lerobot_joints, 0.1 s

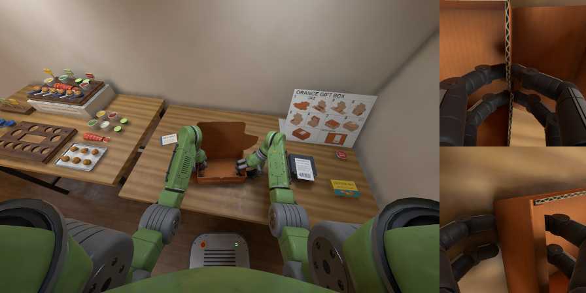R joints 6 -17 65 49 150 146 35, 431 -120 886, -22 47 -85, 10 88 46, 32, tips 19 -24 130, 18 24 130, -18 24 131, -18 -24 130. L joints -12 -19 66 60 129 136 51, 472 113 905, 1 0 -100, 0 100 0, 0, tips 19 2 142, 18 -11 142, -18 -8 143, -18 6 144. Torso joints 761. Base. Head 0 54. Camera 106 -1 1598, 58 0 -81, 0 -100 0
{"right_j1.pos": 5.7, "right_j2.pos": -16.9, "right_j3.pos": 64.5, "right_j4.pos": 49.4, "right_j5.pos": 150.2, "right_j6.pos": 146.0, "right_j7.pos": 35.4, "right_grip.pos": 25, "right_thumb_x.pos": 18.6, "right_thumb_y.pos": -24.0, "right_thumb_z.pos": 130.3, "right_index_x.pos": 18.4, "right_index_y.pos": 24.0, "right_index_z.pos": 130.3, "right_middle_x.pos": -18.4, "right_middle_y.pos": 24.3, "right_middle_z.pos": 130.6, "right_ring_x.pos": -18.4, "right_ring_y.pos": -24.4, "right_ring_z.pos": 130.2, "left_j1.pos": -12.0, "left_j2.pos": -18.6, "left_j3.pos": 66.1, "left_j4.pos": 59.7, "left_j5.pos": 129.3, "left_j6.pos": 135.8, "left_j7.pos": 51.3, "left_grip.pos": 0, "left_thumb_x.pos": 18.6, "left_thumb_y.pos": 2.4, "left_thumb_z.pos": 141.8, "left_index_x.pos": 18.4, "left_index_y.pos": -11.3, "left_index_z.pos": 142.2, "left_middle_x.pos": -18.4, "left_middle_y.pos": -8.3, "left_middle_z.pos": 143.2, "left_ring_x.pos": -18.4, "left_ring_y.pos": 6.1, "left_ring_z.pos": 143.6, "t1.pos": 761.3, "forward.pos": 0.0, "left.pos": 0.0, "turn_left.pos": 0.0, "pan.pos": -0.1, "tilt.pos": 54.4}

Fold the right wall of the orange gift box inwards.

{"right_j1.pos": 1.7, "right_j2.pos": -20.8, "right_j3.pos": 64.9, "right_j4.pos": 56.1, "right_j5.pos": 147.2, "right_j6.pos": 140.6, "right_j7.pos": 41.0, "right_grip.pos": 7, "right_thumb_x.pos": 18.5, "right_thumb_y.pos": -12.1, "right_thumb_z.pos": 130.3, "right_index_x.pos": 18.4, "right_index_y.pos": 12.0, "right_index_z.pos": 130.3, "right_middle_x.pos": -18.4, "right_middle_y.pos": 12.3, "right_middle_z.pos": 130.6, "right_ring_x.pos": -18.4, "right_ring_y.pos": -12.4, "right_ring_z.pos": 130.2, "left_j1.pos": -12.0, "left_j2.pos": -18.5, "left_j3.pos": 65.9, "left_j4.pos": 59.6, "left_j5.pos": 129.4, "left_j6.pos": 135.6, "left_j7.pos": 51.5, "left_grip.pos": 0, "left_thumb_x.pos": 18.6, "left_thumb_y.pos": 3.2, "left_thumb_z.pos": 141.7, "left_index_x.pos": 18.4, "left_index_y.pos": -12.3, "left_index_z.pos": 142.2, "left_middle_x.pos": -18.4, "left_middle_y.pos": -9.3, "left_middle_z.pos": 143.2, "left_ring_x.pos": -18.4, "left_ring_y.pos": 7.1, "left_ring_z.pos": 143.6, "t1.pos": 761.2, "forward.pos": -0.1, "left.pos": 0.0, "turn_left.pos": 0.0, "pan.pos": 0.0, "tilt.pos": 54.4}
